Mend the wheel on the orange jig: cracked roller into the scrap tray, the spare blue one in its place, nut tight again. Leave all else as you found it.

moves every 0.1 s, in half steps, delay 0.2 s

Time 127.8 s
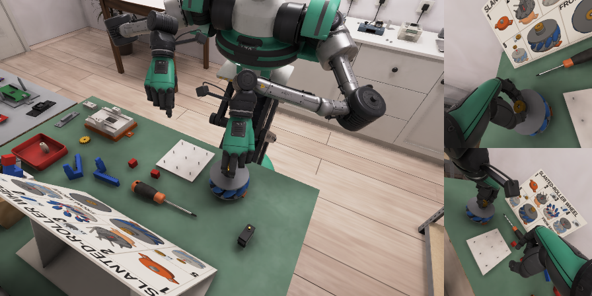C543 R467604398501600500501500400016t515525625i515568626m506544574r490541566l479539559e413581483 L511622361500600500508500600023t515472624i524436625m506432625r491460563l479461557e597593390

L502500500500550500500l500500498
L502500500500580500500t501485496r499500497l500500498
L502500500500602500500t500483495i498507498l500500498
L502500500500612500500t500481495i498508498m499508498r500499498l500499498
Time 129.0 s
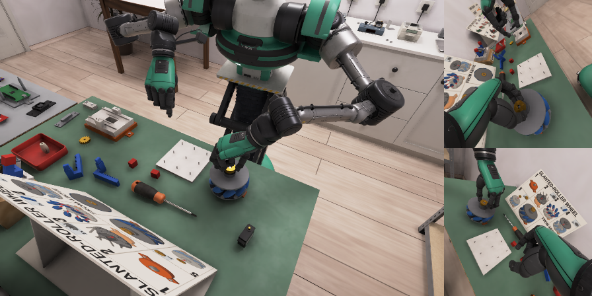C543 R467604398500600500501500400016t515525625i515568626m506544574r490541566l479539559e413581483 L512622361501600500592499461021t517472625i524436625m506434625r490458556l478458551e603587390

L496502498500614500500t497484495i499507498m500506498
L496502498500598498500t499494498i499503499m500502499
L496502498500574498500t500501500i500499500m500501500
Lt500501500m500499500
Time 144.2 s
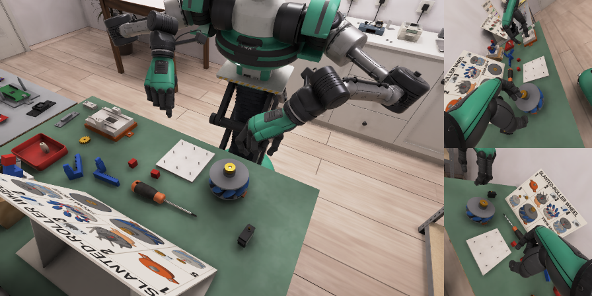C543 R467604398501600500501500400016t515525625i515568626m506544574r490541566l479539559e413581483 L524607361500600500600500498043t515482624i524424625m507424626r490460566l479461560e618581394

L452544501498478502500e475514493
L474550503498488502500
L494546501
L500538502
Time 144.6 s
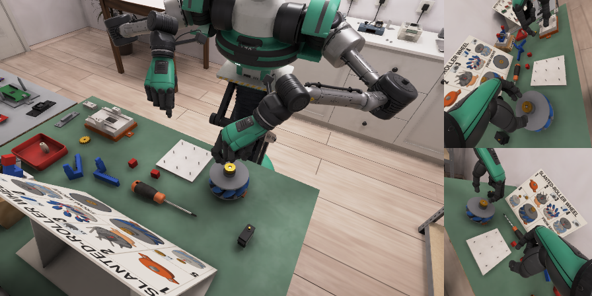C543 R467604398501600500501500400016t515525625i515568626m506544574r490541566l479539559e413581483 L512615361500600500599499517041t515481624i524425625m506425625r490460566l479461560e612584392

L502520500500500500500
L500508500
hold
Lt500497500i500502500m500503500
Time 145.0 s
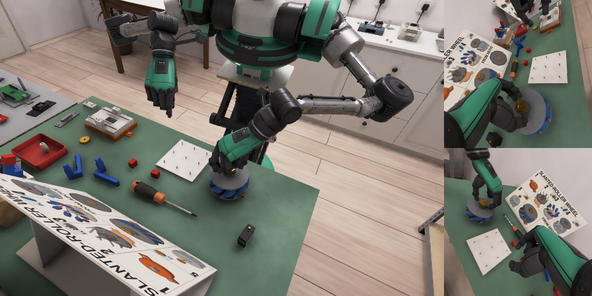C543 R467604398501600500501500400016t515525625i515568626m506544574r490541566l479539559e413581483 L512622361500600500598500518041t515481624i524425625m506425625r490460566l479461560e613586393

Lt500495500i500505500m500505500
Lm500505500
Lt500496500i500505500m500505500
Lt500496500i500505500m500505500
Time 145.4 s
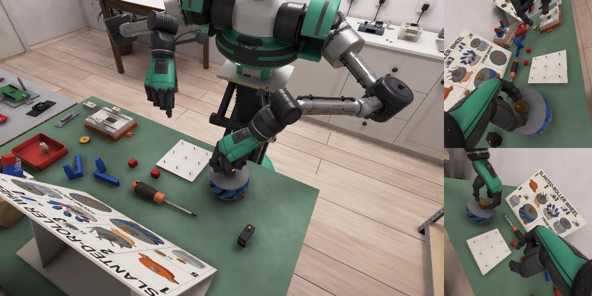C543 R467604398501600500501500400016t515525625i515568626m506544574r490541566l479539559e413581483 L512622361500600500598500518032t515477624i524430625m506430625r490460566l479461560e613586393

Lt500496500i500505500m500505500
Lt500495500i500505500m500505500
Lt500499500i500501500m500501500
Lt500492498i499503499m500504498r500500499l500500499
Lt501484495i499507497m499507496r500500497l500500497
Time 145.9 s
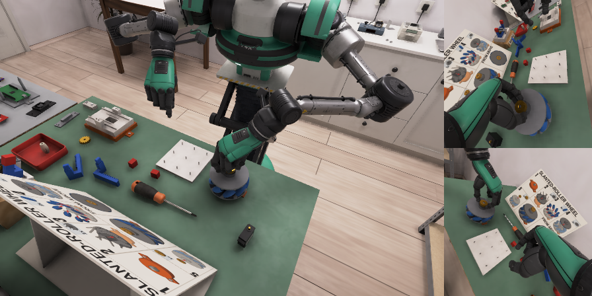C543 R467604398501600500501500400016t515525625i515568626m506544574r490541566l479539559e413581483 L512622361500600500598500518023t515473624i524435625m506435625r490460564l479461558e613586393

Lt502479494i499509497m499510496
Lr500500497l501500497
Li498509497r500500497
Lm500510496l501499498
Lr500500497l500499498
L500498500500502500500
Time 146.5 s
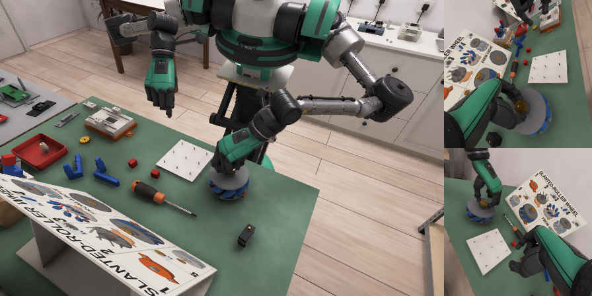C543 R467604398501600500501500400016t515525625i515568626m506544574r490541566l479539559e413581483 L512622361500600500598500518022t515472624i523435625m506435625r490460561l479461556e613586393

L498498500500508500500r500499497l500500498
L498498498500516500500
L498498500500522500500t501480494i499509498l500499498
L500498500500526500500
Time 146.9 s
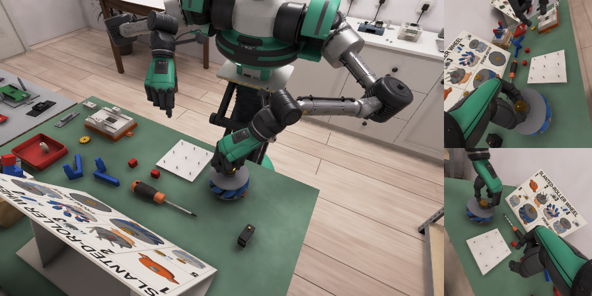C543 R467604398501600500501500400016t515525625i515568626m506544574r490541566l479539559e413581483 L512622361500600500599500513022t516473624i523435625m506436625r490459558l479460553e612586393

L500498500500530500500t499480494m500509497r500499499
L498498500500534500500
L498498500500534500500
L500500500500534500500i499510497r499499499l500499499
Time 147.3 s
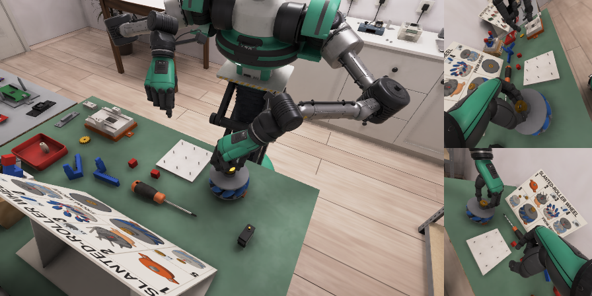C543 R467604398501600500501500400016t515525625i515568626m506544574r490541566l479539559e413581483 L512622361501600500600499492022t517473624i523435625m506436625r490458557l478459552e609587392

L500500500500526500500
L500498500500518500500t496480493
L500498502500512500500
L500500500500496500500
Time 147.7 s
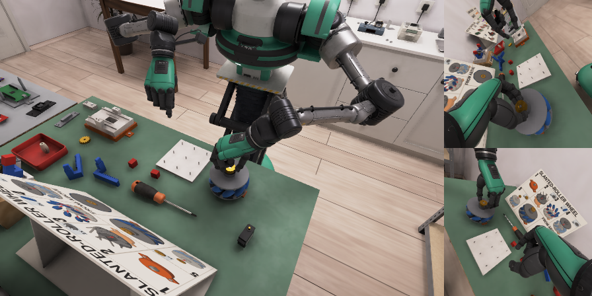C543 R467604398501600500501500400016t515525625i515568626m506544574r490541566l479539559e413581483 L512622361500600500596500474022t519473624i523435625m506437625r490458556l478458551e606587391

Lt494480494m500507497r500499500
hold
hold
hold
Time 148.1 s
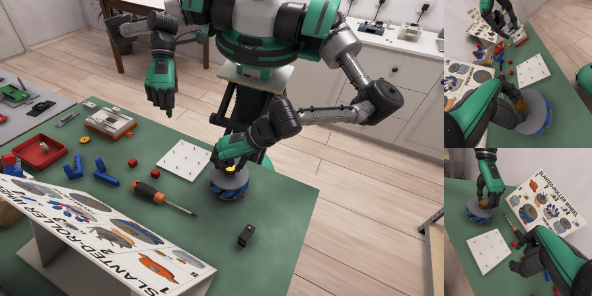C543 R467604398501600500501500400016t515525625i515568626m506544574r490541566l479539559e413581483 L512622361500600500597500476022t517473624i524435625m506436625r490457556l478458551e606587391

Lt496488497i500506499m500505498
Lt499498500i500501500m500501500
Lt500501500i500499500m500499500
Lt500501500i499498500m500498500
Lt499501500i500498500m500498500
Lt499502500i500497500m500497500
Lt498507500i500493500m500492500r500502502l500501502
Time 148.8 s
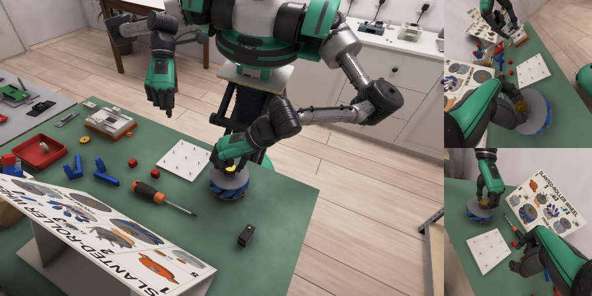C543 R467604398501600500501500400016t515525625i515568626m506544574r490541566l479539559e413581483 L512622361500600500597500475027t518475625i523433626m506434625r490457556l478458551e606587391

Lt498509500i500491500m500489500r500503504l500501503
Lt498506500r500502507l501502506
Ll501501503
Ll501502503
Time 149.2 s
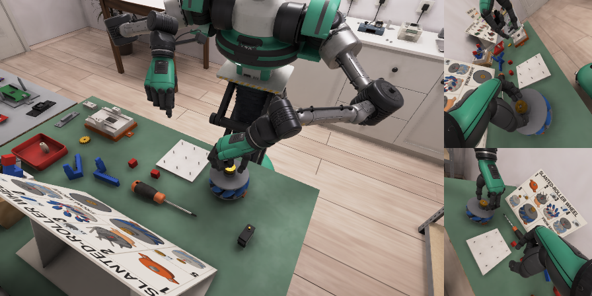C543 R467604398501600500501500400016t515525625i515568626m506544574r490541566l479539559e413581483 L512622361500600500597500475045t516483625i524424626m506424626r490460560l478459554e606587391

Lr500500502l501501503
L500490500r500500502
L500468500r500500502l500500502
L506446501500498500500r500500502
L518438500500492500500r500500501
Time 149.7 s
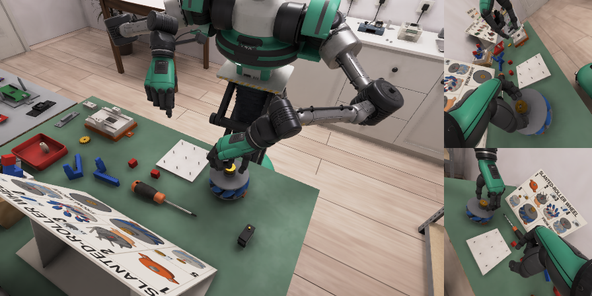C543 R467604398501600500501500400016t515525625i515568626m506544574r490541566l479539559e413581483 L512621360500600500597500475046t515484625i524423626m506423626r490460565l479461559e606587390

L536442500500482500500
L556454500500472500500
L568464500500466500500
L574470500502464500500
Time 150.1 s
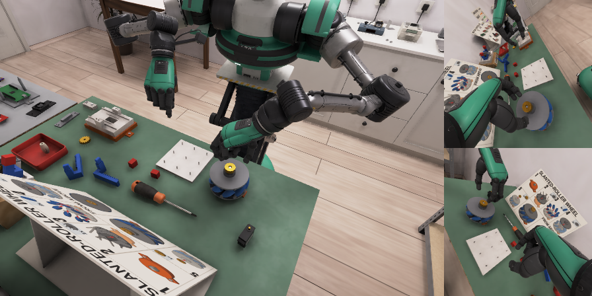C543 R467604398501600500501500400016t515525625i515568626m506544574r490541566l479539559e413581483 L517609361500600499599500484046t515484625i524423626m506423626r490460566l479461559e613582392

L574470500502464500500
L574470500502464500500
L568472498500466500500
L556478500500472500500
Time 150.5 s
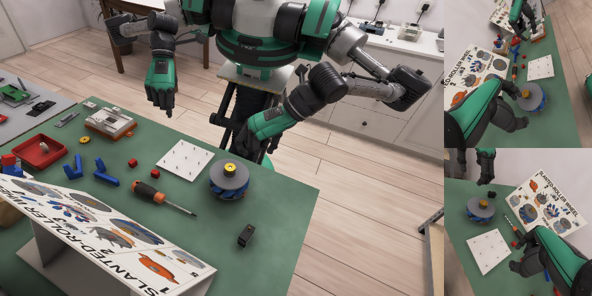C543 R467604398501600500501500400016t515525625i515568626m506544574r490541566l479539559e413581484 L532603361500600500600500509046t515484625i524423626m506423626r490460566l479461559e628577400

L538486500502482500500
L518492500502492500500
L504498500
hold
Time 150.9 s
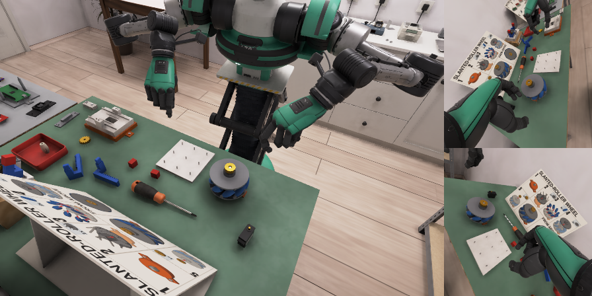C543 R467604398501600500501500400016t515525625i515568626m506544574r490541566l479539559e413581484 L542599361500600500596500527046t515484625i524423626m506423626r490460566l479461559e635572406

hold
hold
hold
hold
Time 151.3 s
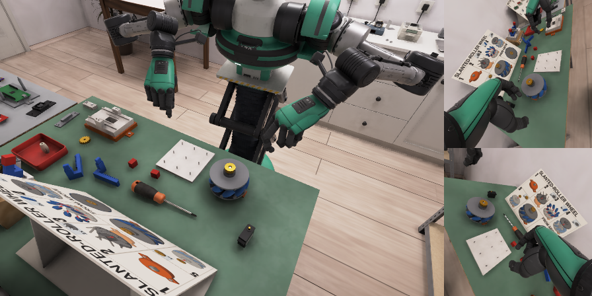C543 R467604398501600500501500400016t515525625i515568626m506544574r490541566l479539559e413581483 L542599361500600500596500527046t515484625i524423626m506423626r490460566l479461559e635572406

hold
hold
hold
hold
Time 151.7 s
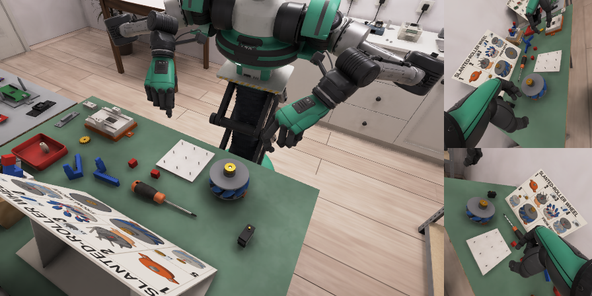C543 R467604398501600500501500400016t515525625i515568626m506544574r490541566l479539559e413581483 L542599361500600500596500527046t515484625i524423626m506423626r490460566l479461559e635572406

hold
hold
hold
hold
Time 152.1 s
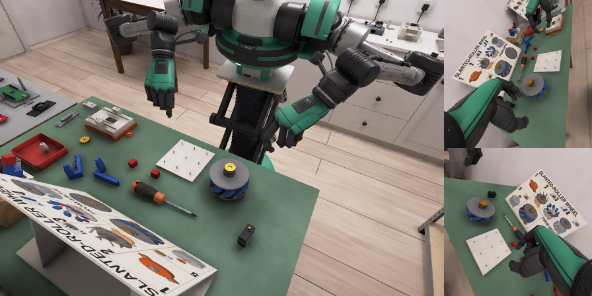C543 R467604398501600500501500400016t515525625i515568626m506544574r490541566l479539559e413581483 L542599361500600500596500527046t515484625i524423626m506423626r490460566l479461559e635572406

done
